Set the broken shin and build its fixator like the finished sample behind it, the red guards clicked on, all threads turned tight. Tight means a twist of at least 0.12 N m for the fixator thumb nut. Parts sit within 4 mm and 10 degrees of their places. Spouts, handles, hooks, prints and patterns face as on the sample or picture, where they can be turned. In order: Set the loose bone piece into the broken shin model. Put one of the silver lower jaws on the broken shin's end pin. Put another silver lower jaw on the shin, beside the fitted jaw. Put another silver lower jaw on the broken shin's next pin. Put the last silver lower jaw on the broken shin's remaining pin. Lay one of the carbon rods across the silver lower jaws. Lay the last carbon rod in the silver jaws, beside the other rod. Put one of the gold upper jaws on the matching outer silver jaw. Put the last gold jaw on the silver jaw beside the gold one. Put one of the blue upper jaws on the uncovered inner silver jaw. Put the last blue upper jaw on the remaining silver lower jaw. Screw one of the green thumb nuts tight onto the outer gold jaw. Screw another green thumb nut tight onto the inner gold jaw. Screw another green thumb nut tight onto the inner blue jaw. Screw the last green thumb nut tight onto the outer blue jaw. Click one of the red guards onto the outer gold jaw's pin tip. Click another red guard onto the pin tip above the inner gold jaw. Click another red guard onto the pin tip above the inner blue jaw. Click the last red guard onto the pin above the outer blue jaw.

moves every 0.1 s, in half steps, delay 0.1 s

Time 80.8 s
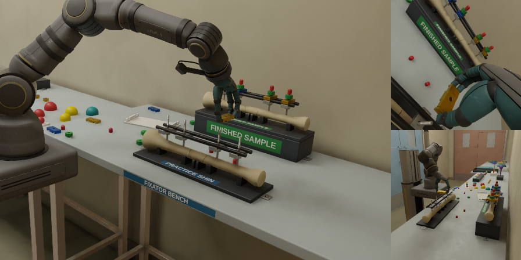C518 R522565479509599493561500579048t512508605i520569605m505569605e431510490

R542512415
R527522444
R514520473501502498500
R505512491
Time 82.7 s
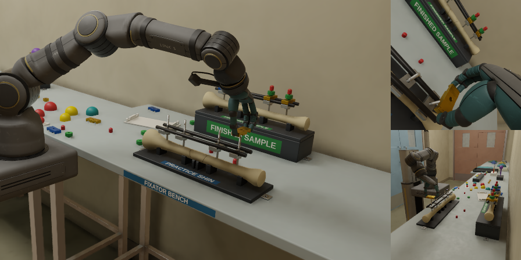C518 R530569464510599493562500579048t512508605i520569605m505569605e441521479

R499526502
R499538502
R499544502
R499540502
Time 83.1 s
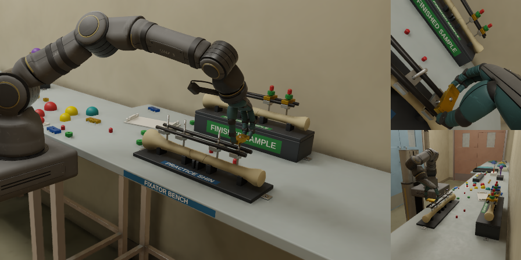C518 R530575464510599493562500579048t512508605i520569605m505569605e441521480

R500528500
R500516500
hold
hold
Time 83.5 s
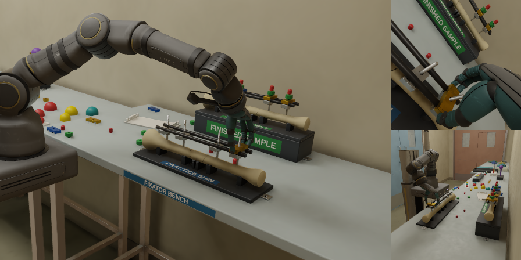C518 R530580464510599493562500579048t512508605i520569605m505569605e442522480

hold
Rt500505500i500497500m500497500
Rt501500500i500499500m500499500
R499502502t500499500i500501500m500501500
Rt500499500i500502500m500502500
R500500500t500498500i500503500m500503500
R502494501t500497500i500503500m500503500
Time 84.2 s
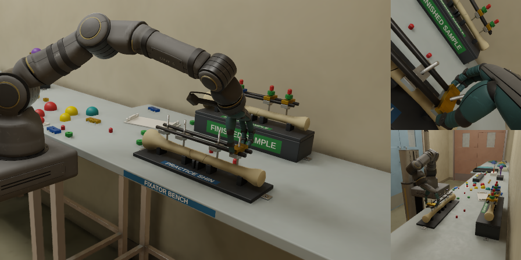C518 R529580464510599493562500579052t512506605i520571605m505571605e442522480

R502480501t500496500i500504500m500504500
R499464502t500498500e499496506
R493442508499496502500t500497500i500504500m500504500
R481430519499490502500
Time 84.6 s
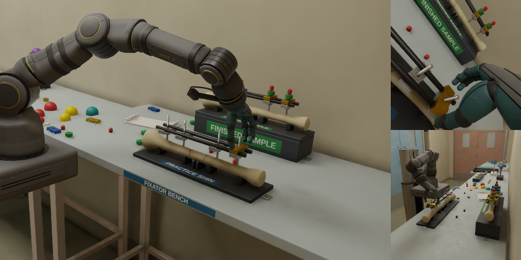C518 R529576464510599493562500579059t512503605i520575605m505575605e442522480

R458432542499482502500
R436446564498472503500
R420466582500464504500
R411480589499460506500
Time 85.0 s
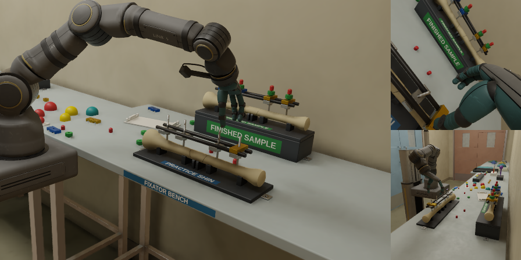C518 R521564472509599493551501586063t512501605i520577605m505577605e436515484

R408492590499460506500
R407498591499460506500
R409504592499460506500
R409508592499460506500
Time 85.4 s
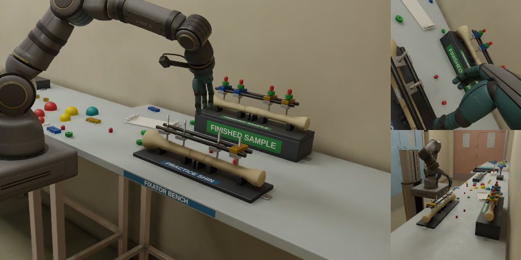C518 R504563488508599494529503596063t512501605i520577605m505577605e424505489

R409510592499458506500
R408512590499458506500
R410514591499460506500
R411516589500460504500
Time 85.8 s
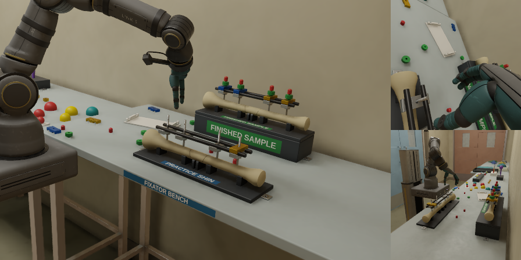C518 R487565504507600495503505600063t512501605i520577605m505577605e413499490

R411518589501460505500
R411520589501460505500
R411522589500460504500
R412522587500460504500
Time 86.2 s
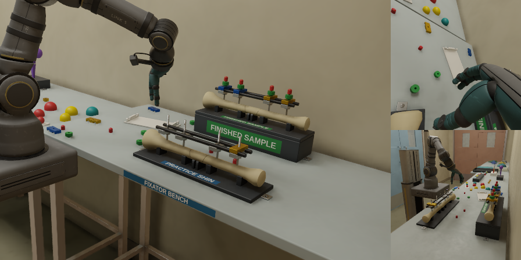C518 R471568521505600496478505597063t512501605i520577605m505577605e404496489

R412524587500460504500
R412526587501462505500
R412528587501462505500
R412528587501462505500
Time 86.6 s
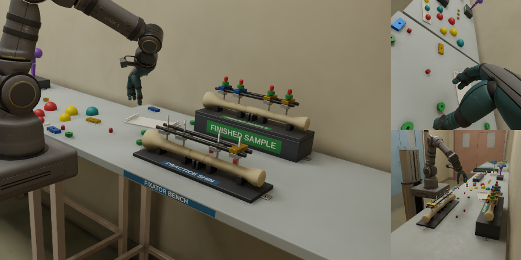C518 R454573536504600497454504589063t512501605i520577605m505577605e400495489

R415532587501460503500
R415534587501462503500
R416536585501462503500
R414538584502462504500e502512550
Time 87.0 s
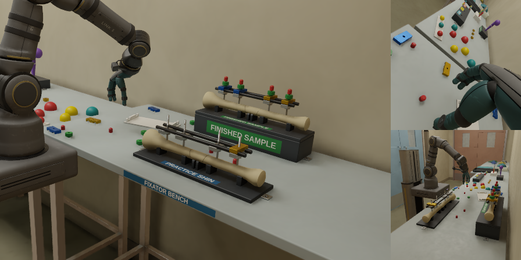C518 R438579552502600498434503575063t512501605i520577605m505577605e400496493

R417542583502462504500
R417546583502464504500
R423554577503466502500
R430558570503468502500
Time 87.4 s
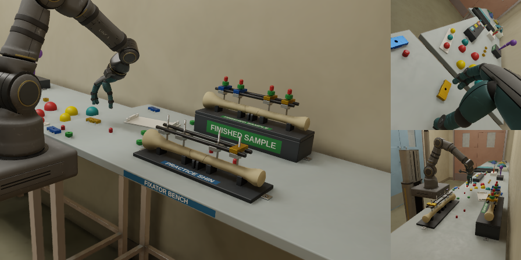C518 R422587567501600499418501557063t512501605i520577605m505577605e401499504

R449554549502478501500
R471542529502488501500
R489524510
hold
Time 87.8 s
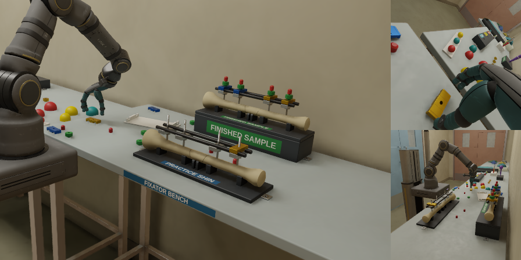C518 R413596576500600500411500546063t512501605i520577605m505577605e402503513

R503502499500500500500
hold
hold
hold
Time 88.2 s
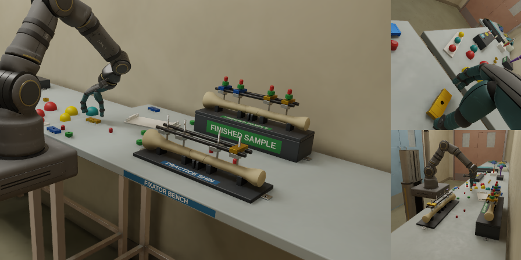C518 R413597576500600500411500546063t512501605i520577605m505577605e403504514

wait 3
R501500498
hold
hold
R503498499
hold
hold
R501508498
R502516501500502500500
R502522501
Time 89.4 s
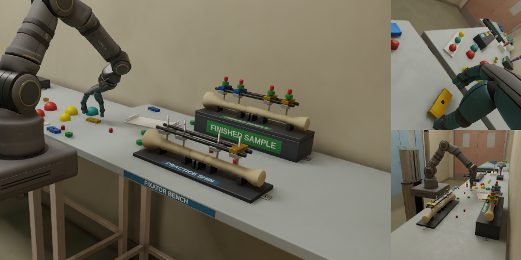C518 R413598575500600500411500546063t512501605i520577605m505577605e403504514

R502524501500502500500t500502500i500497500m500497500
R501522498t500504500i500495500m500495500
R501520498i500495500
R501512498t500504500i500495500m500495500
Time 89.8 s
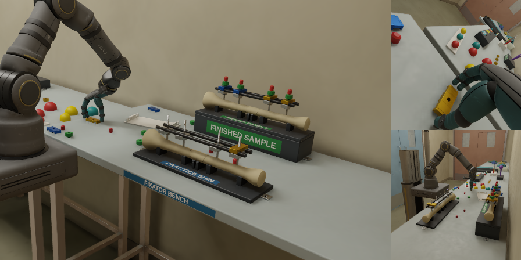C518 R413602576500600500412500547057t512504605i520574605m505574605e404506516

Rt500504500i500495500m501495500
Rt500504500i500495500m501495500
Rt501500500i500495500m500495500
Rt500502500i500499500m500499500
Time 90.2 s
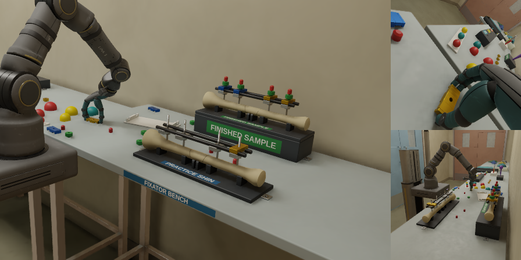C518 R413603575500600500412500547050t513506605i520569605m506569605e404506517

Rt500507500i500498500m500498499
Rt500513499i500497500m500497499
R502496501m500496499
R502484501t501512499i499494499m500494499
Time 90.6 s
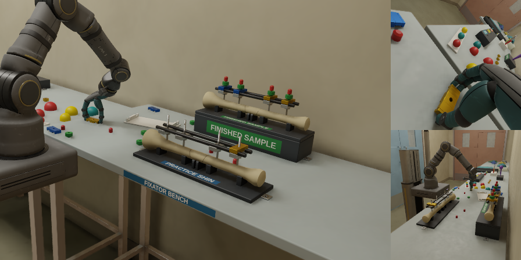C518 R413603575500600500412500547048t513508605i520569605m506569605e404506516

R505466496500502500500i499493499
R520448479500510500500
R541436459500520500500
R563434438500530500500
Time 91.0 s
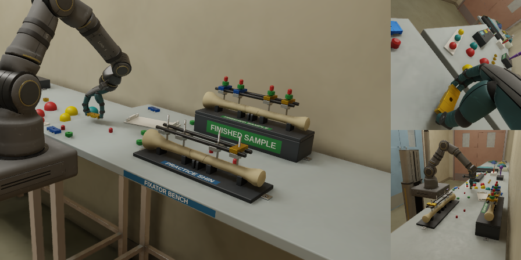C518 R415597574500600500413500550048t513508604i520568605m506568605e403504514

R575436426500536500500
R583444417499540502500
R584450415499540502500
R585456413499540502500
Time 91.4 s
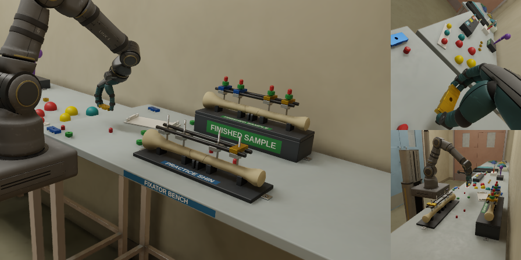C518 R429586560500600500427500568048t513508604i520568605m506568605e402498501

R588460413500542500500
R588462413500542500500
R588464413500542500500
R588464413498542499500
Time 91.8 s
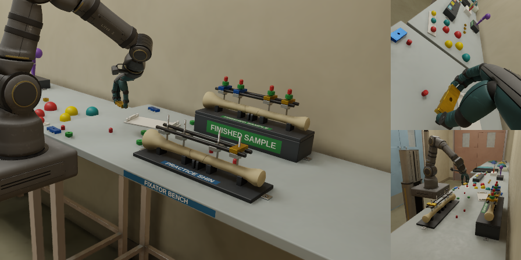C518 R445578545500600501447499585048t513508604i520568605m506568605e400495492

R590466412498542499500
R590468412498544499500
R589472411500544500500
R589472411500544500500
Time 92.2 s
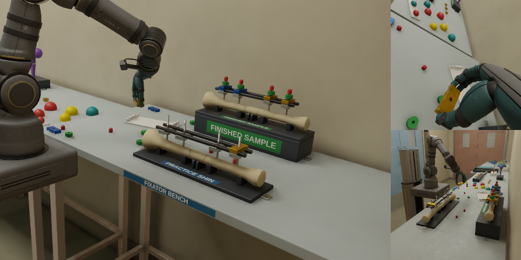C518 R461572529500600500472500596048t513508604i520568605m506568605e401495489

R592474410500542500500
R592474410498542499500
R592476410498544499500e541514513
R590478409498544499500
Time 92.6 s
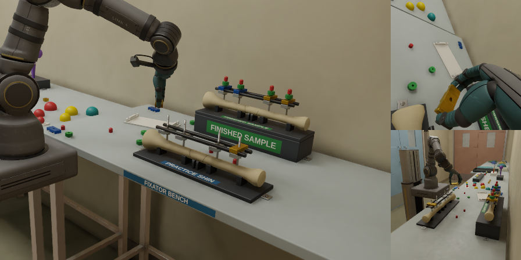C518 R478567512500600500499500600048t513508604i520568605m506568605e406496489

R590482412500544500500
R592484410500544500500
R592488410500544500500
R590492409498544499500
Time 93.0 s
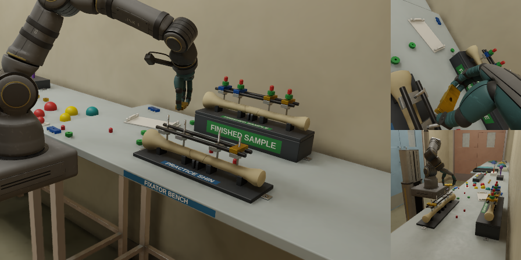C518 R495564496499600500527500596048t513508604i520568605m506568605e416500491

R590498409498544499500
R588506413498544499500
R582516419501540498500
R561526441501530498500
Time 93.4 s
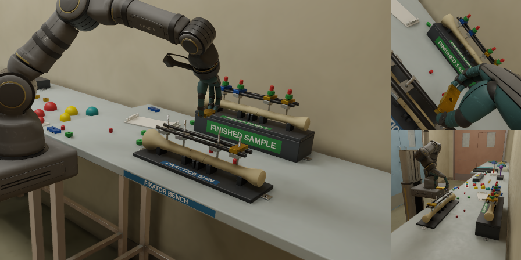C518 R511564480499600500552501585048t513508604i520568605m506568605e428508488

R538530464499518497500
R516522489
hold
hold
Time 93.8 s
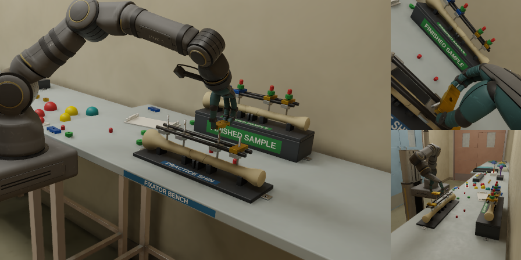C518 R518568473500600500561500579048t513508604i520568605m506568605e434513485

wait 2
R500500500
R500504500500502500500
R499508502
R500516504
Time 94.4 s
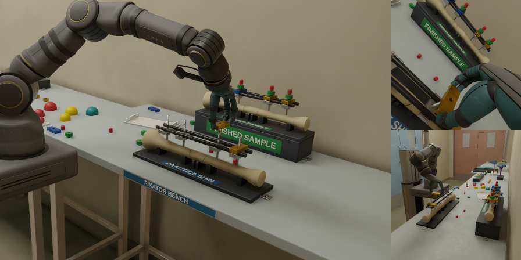C518 R518569473500600500562500579048t513508604i520568605m506568605e434513485

R501522503
R500532500
R500542500e510512506
R500544500
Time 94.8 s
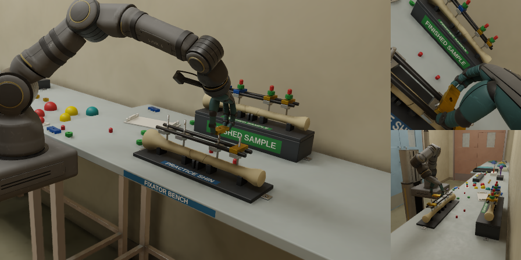C518 R518573474500600500562500579048t513508604i520568605m506568605e435513486

R499536502
R499522502
hold
hold
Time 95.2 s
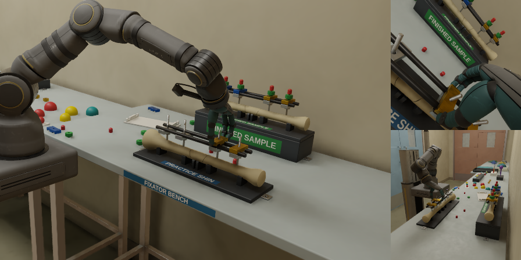C518 R518579474500600500562500578048t513508604i520568605m506568605e436515486

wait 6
R499502502t500506500i500497500m500497500
Rt499500500i500499500m500499500
Rt500499500i500501500m500501500
Rt500499500i500502500m500502500
Rt501498500i500503500m500503500
R502496501t501497500i500503500m500503500
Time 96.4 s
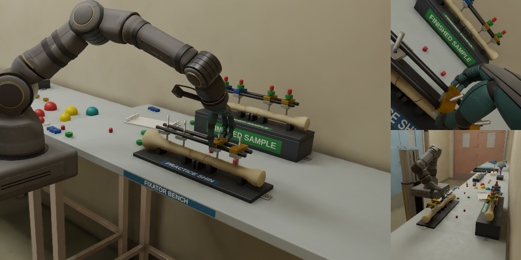C518 R518580474500600500562500578051t512506604i520569605m506570605e436515487

R502482501t500496500i500505500m500505500
R501466503t500498500
R499454506
R494450517t500503500i500496500m500497500
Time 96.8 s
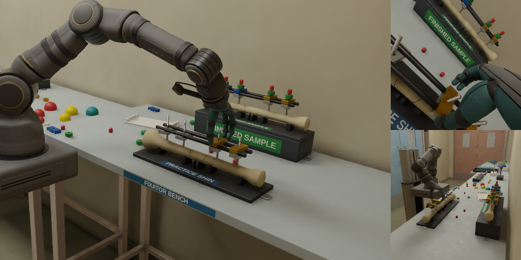C518 R518577474500600500562500578059t513503604i520574605m506575605e436514486

R484462546t500509500i500490500m500490500
R474478578500502500500t500512500i500488500m500488500
R465494605t500502500i500499500m500499500
R460502616t500506500i500497500m500498500
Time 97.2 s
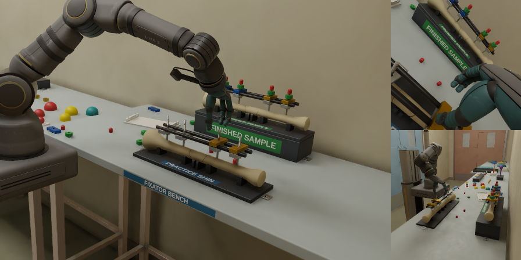C518 R515570481501600500562500578044t513510605i520566605m506567605e430510489

R458508620500502500500t500503500i500497500m500497500e441468539
R458510620t500504500
R458512620502504501500i500499500m500499500
R460514621t500506499i500497499m500497499
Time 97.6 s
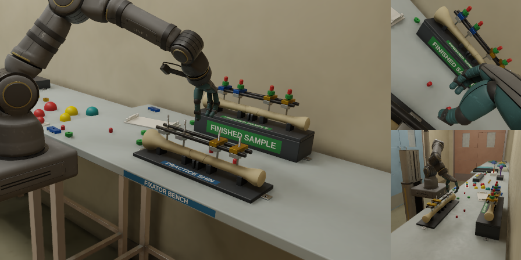C518 R507572502501600500563500577036t513514605i520563605m506564605e419503496

R460516621t500501500i500499500m500499500
R460518621499502502500t500504500i500497500m500497500
R459520618t500499500i500501500m500501500
R459520618500504500500t500499500i500501500m500501500
